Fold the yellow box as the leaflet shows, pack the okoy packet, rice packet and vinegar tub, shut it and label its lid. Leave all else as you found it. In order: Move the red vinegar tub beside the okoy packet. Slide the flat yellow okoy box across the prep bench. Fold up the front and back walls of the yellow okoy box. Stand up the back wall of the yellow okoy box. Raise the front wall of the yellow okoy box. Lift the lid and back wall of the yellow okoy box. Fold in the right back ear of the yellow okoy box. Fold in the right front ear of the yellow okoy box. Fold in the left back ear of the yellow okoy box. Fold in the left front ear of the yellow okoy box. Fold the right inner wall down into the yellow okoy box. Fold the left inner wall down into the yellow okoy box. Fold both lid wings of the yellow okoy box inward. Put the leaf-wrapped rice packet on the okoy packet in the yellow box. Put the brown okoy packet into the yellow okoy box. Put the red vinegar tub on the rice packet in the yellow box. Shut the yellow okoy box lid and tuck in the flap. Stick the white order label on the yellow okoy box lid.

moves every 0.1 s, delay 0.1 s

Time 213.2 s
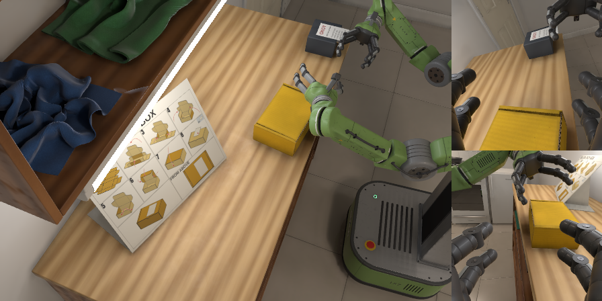C553 R616745532446517417416489553074t518455646i518545647m482545646r482455647e699756528 L580739497511532594590537477114t519565647i518435647m482435646r482565647e646749429

B464440491
B463438491
B463437491
B463438491
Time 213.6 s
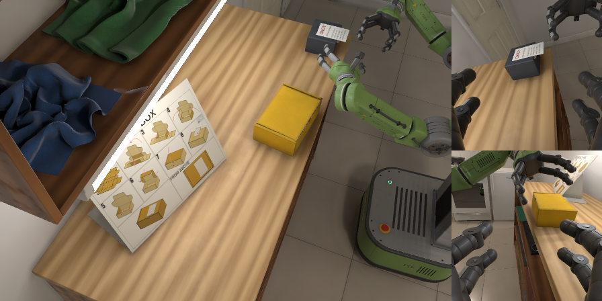C553 R640745554444517419417489555074t518455646i518545647m482545646r482455647e723756548 L604739519513532594589538474114t519565647i518435647m482435646r482565647e668749451

B464439491
B465442492
B468445492
B470450493
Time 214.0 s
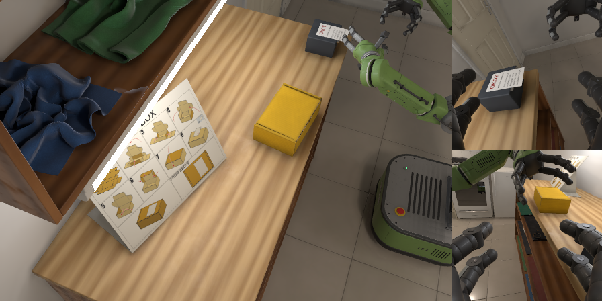C553 R664745575442517420418490557074t518455646i518545647m482545646r482455647e747756567 L627739542516532593588538472114t519565647i518435647m482435646r482565647e688749471

B473455493
B477461494
B481467495
B485475497
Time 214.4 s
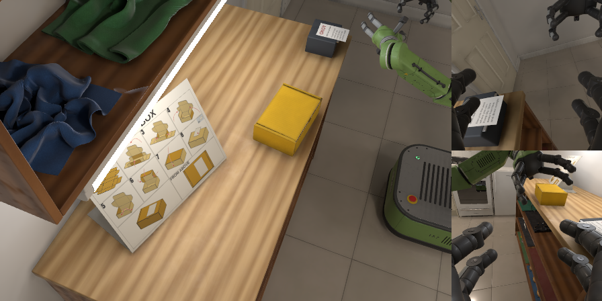C553 R683745590441517421420489559074t518455646i518545647m482545646r482455647e763756579 L644739558517532593588538471114t519565647i518435647m482435646r482565647e703749484

B490483498
B495491499
hold
hold
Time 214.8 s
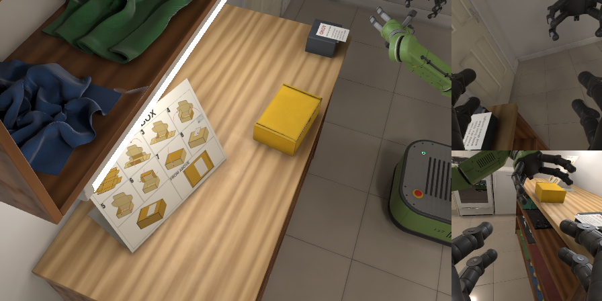C553 R689745595440517422420489559074t518455646i518545647m482545646r482455647e768756583 L650739563518532593588538470114t519565647i518435647m482435646r482565647e707749488

hold
hold
hold
R486505493508508511500t500503500i500497500m500497500r500503500 L488498484493500497500t500497500i500502500m500503500r500497500
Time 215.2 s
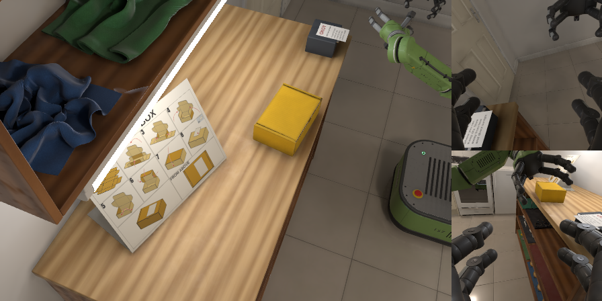C553 R688745594440517422420489559074t518455646i518545647m482545646r482455647e768756583 L649739562518532593588537470114t519565647i518435647m482435646r482565647e707749488

R467512485517517522500t500509500i500492500m500491500r500508500 L472498467485500494500t500492500i500508500m500509500r500492500
R457516480524522526500t500512500i500488500m500488500r500512500 L464498458482500492500t500489500i500511500m500512500r500488500
R457517480527523524500t500512500i500488500m500488500r500512500 L464498457482500492500t500491500i500511500m500512500r500488500
R459516482528524522500t500512500i500488500m500488500r500512500 L464498458481499493500t500494500i500511500m500512500r500488500
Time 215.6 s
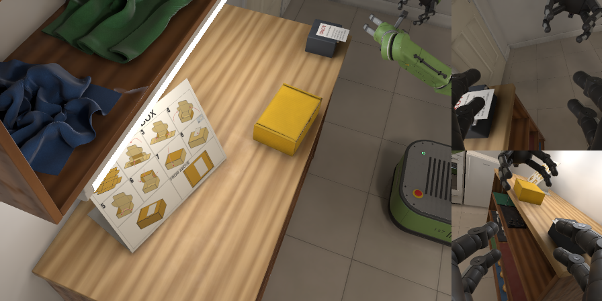C553 R674750589420514441442454567055t518465646i518536647m482536646r482464647e777761571 L639739549522547585590523464096t519556647i518444647m482445646r482555647e693738486

R460516483529524519500t500512500i500488500m500488500r500512500 L465497460480498494500t500496500i500511500m500512500r500488500
R460517484531525516500t500510500i500488500m500488500r500512500e519503494 L466497461480498494500t500495500i500511500m500512500r500488500e469446494
R462516484531524513500t500508498i500487497m500488497r500513497e514503501 L468498463481498495500t500493500i500511500m500512500r500488500e472444495
R474510488523518509500t500501500i500498500m500499500r500501500e508502506 L480498476488498497500t500491500i500512500m500512500r500488500e483463497
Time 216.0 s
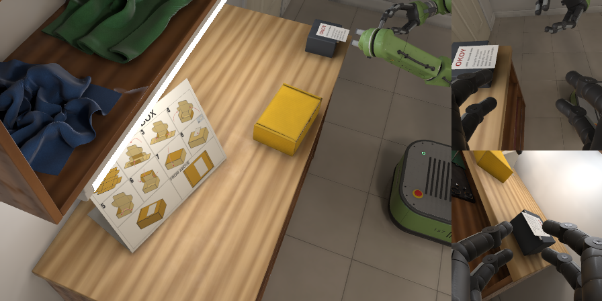C553 R655757583404510475478418552026t518479646i518522647m482522646r482479647e786763568 L624739532526566571592504462076t519549647i518457647m482459646r482540647e680717484

R486505492513511505500t500503499i500495498m500496499r500504499 Lt500491500i500512500m500512500r500488500
R492504495508507503500t500514495i500480492m500481493r500519493 Lt500491500i500512500m500512500r500488500
R493503496507506502500t500500501i500501501m500500501r500500501 L503499500499500501500t500489500i500513500m500512500r500488500
R493502496507506502500 Lt500488500i500513500m500512500r500488500
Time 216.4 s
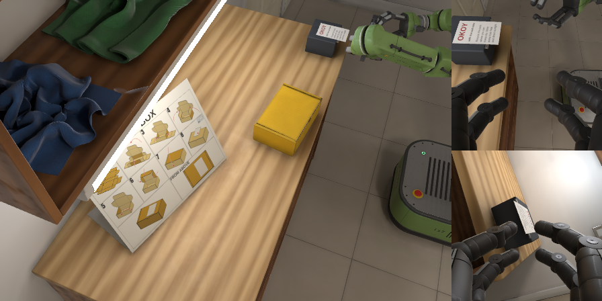C553 R648760581401507492491408537003t518489643i518508642m482509643r482491643e786763571 L620739528526570566593500463050t519537647i518471647m482474647r482526647e679713483

R492503496507506501500i500511504 Lt500488500i500513500m500512500r500488500
R492504496507505501500 Lt500488500i500512500m500511500r500489500
R492504497507505501500 Lt500488500i500506500m500505500r500494500
R492503497507505501500 Lt500488500i500505500m500504500r500496500
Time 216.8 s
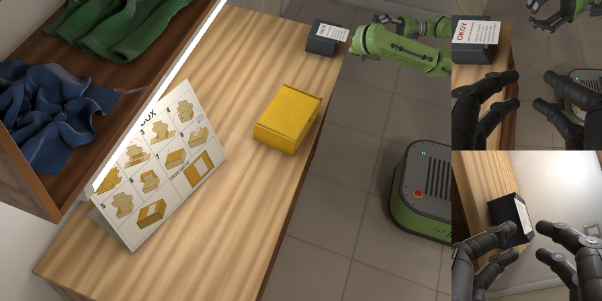C553 R644761579400505501495404528021t518481647i518518646m482519646r482482647e784761572 L620739528526571566593500463019t519521647i518486647m482487647r482512647e679713483

R492503494507505501500 Lt500498499i500506498m500505498r500495498
R491503494508506501500e488504502 Lt499500500i500502500m500501500r500499500
R490503495508507501500e487509501 L501499500t500498500i500501500
R490503496508507500500 Lt500494499i500505498m500504498r500495498
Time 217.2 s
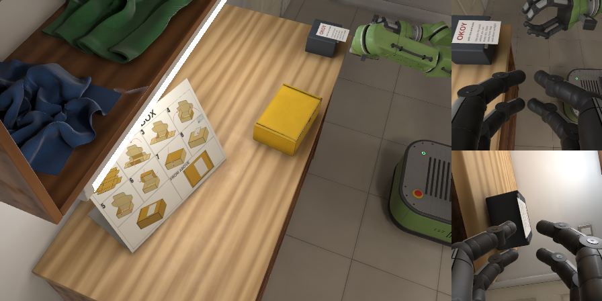C553 R640763577400504509498402518021t518481647i518519646m482519647r482482647e779763573 L620739528526571566593500463009t518516647i518491647m482491646r482509646e679714483

R490503497508507500500 Lt500499500i500499500m500500501r500501500
R490502497508507500500 Lt500499500i500499500m500499500r500501500
R490503496508507500500 Lt500497499i500503499m500504499r500497499
R491503495508506500500 Lt500498500i500499500m500499500r500502500
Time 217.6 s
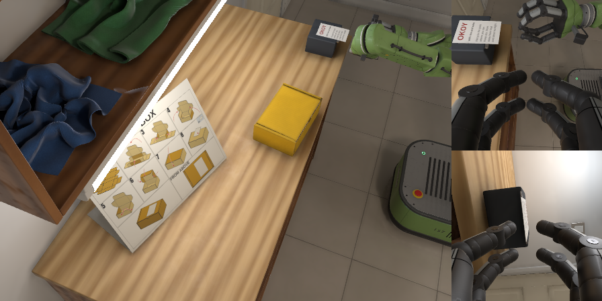C553 R636764576402502519499400507021t518481647i518519646m482519647r482482647e773766573 L620739528526571566593500463005t518512646i518491646m482491646r482509646e679713483

R494501497506504500500 Lt500498499i500503499m500504499r500497499
R498500499 Lt500500501i500497501m500498501r500503501
Lm500498501r500502501
hold
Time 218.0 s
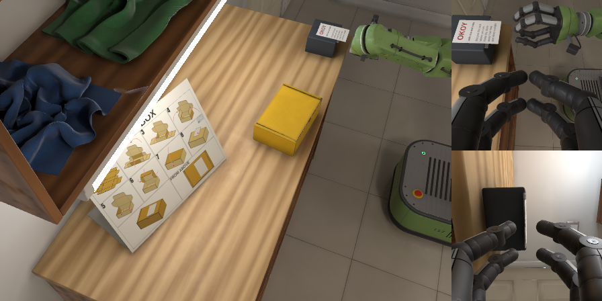C553 R633765575403500524500400500021t518481647i518519646m482519647r482482647e770767572 L620739528526571566593500463002t518510646i518492646m482492646r482509646e679714483

hold
hold
R501500501
R501500502 L502499501
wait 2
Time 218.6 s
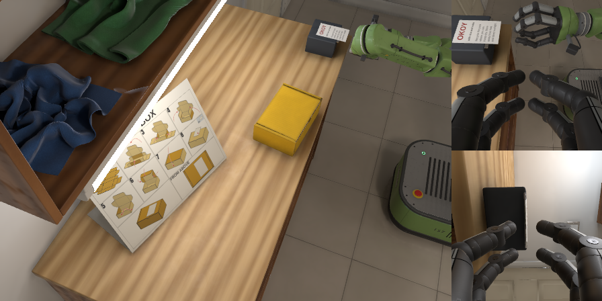C553 R633765575403500524500400500021t518481647i518519646m482519647r482482647e770767572 L620739528526571566593500463004t518510647i518490646m482491647r482510646e679714484

hold
R487499503e485492498
R474499507
R472499507 L501499500
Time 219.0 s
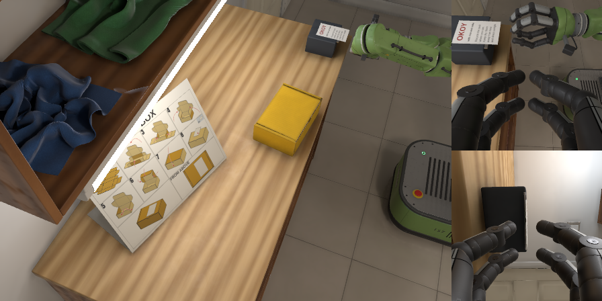C553 R628765577403500524500400500022t518481647i518519646m482519647r482482647e765765572 L620739528526571566593500463004t518510647i518490646m482491647r482510646e679713484

R479501506
R485499504
R491499503
R496499502
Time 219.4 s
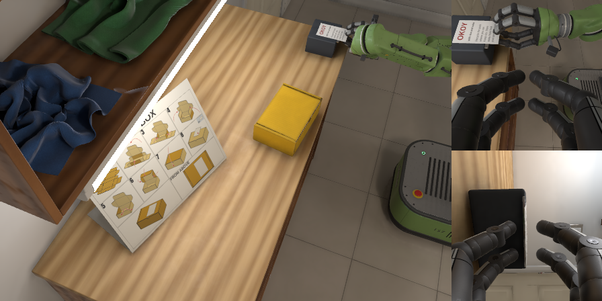C553 R620765578403500524500400500022t518481647i518519646m482519647r482482647e758764571 L620739528526571566593500463004t518510647i518490646m482491647r482510646e679713483

hold
hold
Rt500503500i500498500m500497500r500503500
Rt500505500i500495500m500495500r500505500
Rt500505500m500495500r500505500
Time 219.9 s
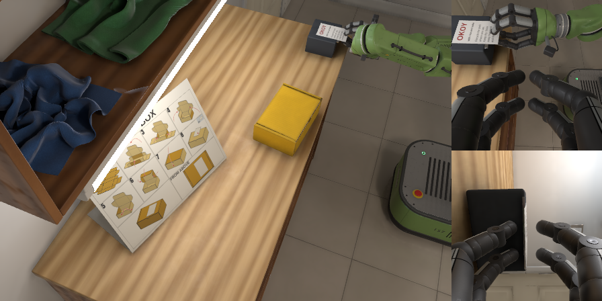C553 R620765579403500524500400500017t518484647i518517646m482517647r482484647e758764571 L620739528526571566593500463004t518510647i518490646m482491647r482510646e679713483

Rt500505500i500495500m500495500r500505500
Rt500505500i500495500m500495500r500505500
Rt500505500i500495500m500495500r500505500
Rt500505500i500495500m500495500r500505500
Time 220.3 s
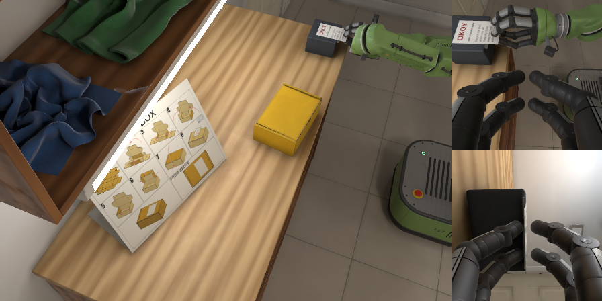C553 R620765579403500524500400500005t518490647i518511647m482511647r482490647e758764571 L620739528526571566593500463004t518510647i518490646m482491647r482510646e679713483

Rt500505500i500495500m500495500r500506500
Rt500504500i500495500m500495500
Rt500503498i500496498m500496498r500504498
Rt500507496i500489494m500489494r500511494
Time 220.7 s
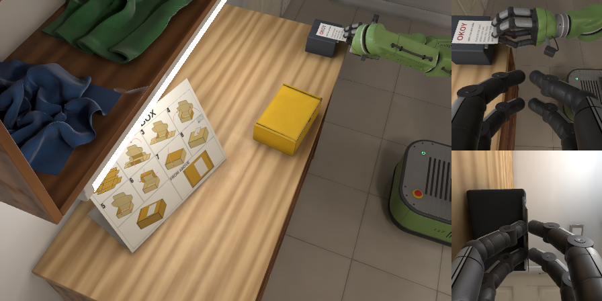C553 R620765579403500524500400500000t518493647i518508647m482508647r482493647e758764571 L620739528526571566593500463004t518510647i518490646m482491647r482510646e679713483

Rt500513493i500482490m500482490r500518490
Rt500513493i500482490m500481490r500519489
Ri500482491m500482491r500519490
hold
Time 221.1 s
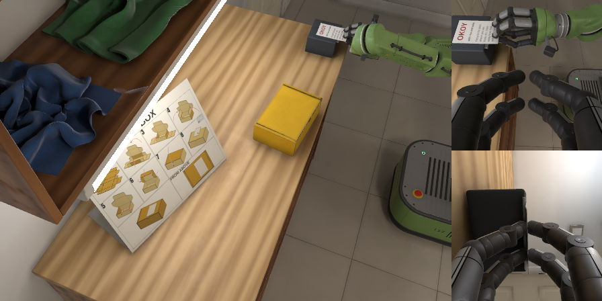C553 R619765579403500524499400500000t518495646i518506646m482506646r482494646e757764571 L620739528526571566593500463004t518510647i518490646m482491647r482510646e679713483

hold
R502498500
R502494500
R502488500
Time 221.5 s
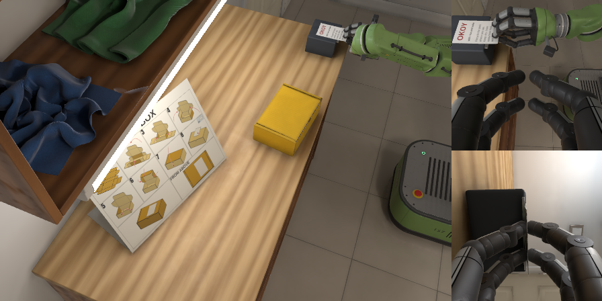C553 R619764579403500524499400500000t518495646i518506646m482506646r482495646e757764571 L620739528526571566593500463004t518510647i518490646m482491647r482510646e679713483

R501481501
R502476501
R505472499
R510470497
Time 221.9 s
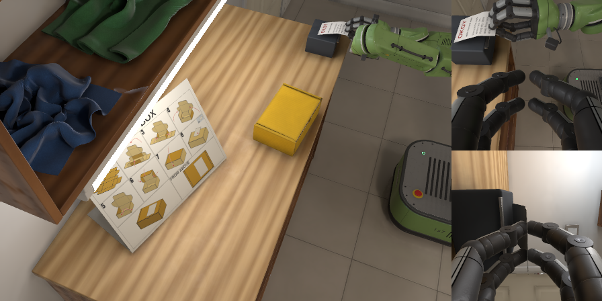C553 R620755579403500524500400500000t518495646i518506646m482506646r482495646e758761571 L620739528526571566593500463004t518510647i518490646m482491647r482510646e679713483

R518470494
R526472490
R532478487
R532483488
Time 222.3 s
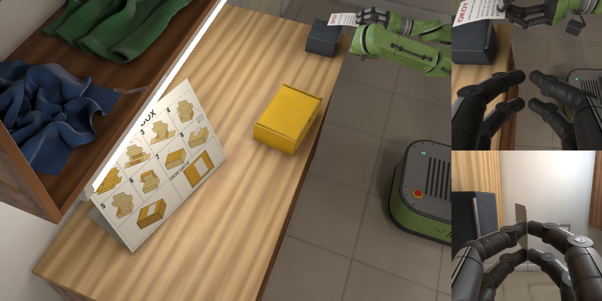C553 R630744575403501524499400500000t518495646i518506646m482506646r482495646e765760571 L620739528526571566593500463004t518510647i518490646m482491647r482510646e679713483

R522491493
hold
hold
R500500500
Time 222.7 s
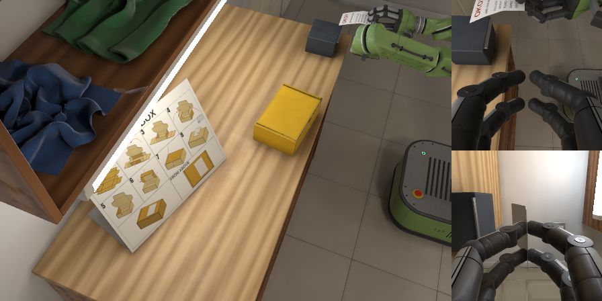C553 R635742573403500524499400500000t518495646i518506646m482506646r482495646e769760572 L620739528526571566593500463004t518510647i518490646m482491647r482510646e679713484

hold
B501504500
B502510500
B504517500
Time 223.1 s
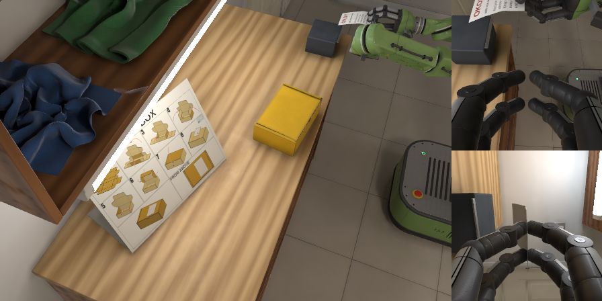C553 R634742572403500524500400500000t518495646i518506646m482506646r482495646e768760570 L620739527526571566593500463004t518510647i518490646m482491647r482510646e678713482

B505523500
B506530499
B508537499
B509543499
